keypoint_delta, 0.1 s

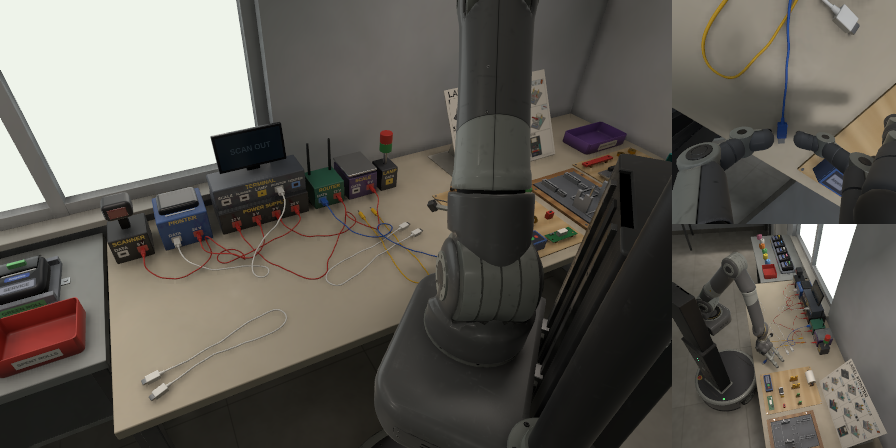R 310 761 819, 6 99 12, 42 -13 90, 23, tips 0 -24 158, 30 125 157, 0 22 160, -30 125 157. Base. Camera 816, -1 63 78, 100 2 0

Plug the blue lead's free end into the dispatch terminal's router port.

R498517502502499505498500497t500503499i500497503m500496499r500497503 B500500500
